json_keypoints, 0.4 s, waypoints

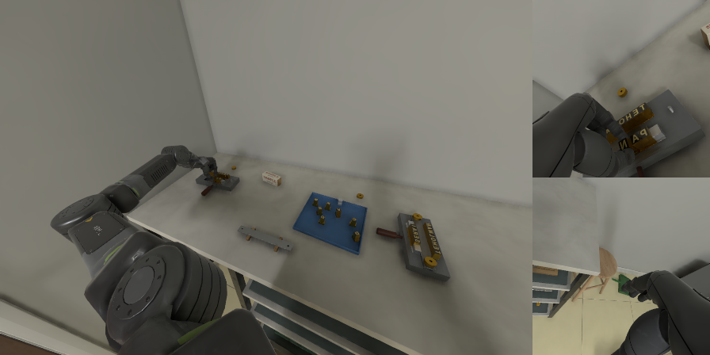R 319 -387 242, 0 0 -100, 100 0 0, 96, tips 15 -12 123, 21 106 124, 4 106 125, -13 107 122, -28 104 102. L 241 791 53, 13 7 -99, -82 -55 -15, 2, tips 15 -35 124, 16 -59 126, 7 -45 63, -10 -43 56, -22 -42 51. Base. Head 56 32. Camera 81 75 503, 44 70 -57, 82 -57 -7
{"right": {"points": [318.7, -386.9, 361.8, 260.6, -387.2, 241.8, 376.6, -386.9, 241.8], "thumb": [15.0, -12.0, 123.1], "index": [21.1, 105.6, 124.2], "middle": [4.0, 106.3, 125.3], "ring": [-12.5, 106.7, 121.6], "little": [-28.1, 104.4, 102.2]}, "left": {"points": [224.7, 782.0, 171.7, 231.7, 784.5, 51.4, 249.8, 796.6, 54.7], "thumb": [15.0, -34.9, 124.3], "index": [15.6, -58.5, 125.9], "middle": [6.5, -45.3, 63.0], "ring": [-10.0, -43.3, 55.8], "little": [-22.0, -41.8, 51.1]}, "base": [0.0, 0.0, 0.000], "head": [0.969, 0.561]}

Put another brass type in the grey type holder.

{"right": {"points": [318.6, -387.1, 361.7, 260.6, -387.2, 241.7, 376.6, -387.0, 241.8]}, "left": {"points": [240.4, 790.2, 165.4, 236.5, 785.3, 45.2, 253.4, 796.7, 45.9], "thumb": [16.9, -49.8, 119.3], "index": [18.0, -43.5, 120.6], "middle": [6.5, -45.3, 62.8], "ring": [-10.1, -43.5, 55.5], "little": [-21.3, -41.0, 51.0]}}
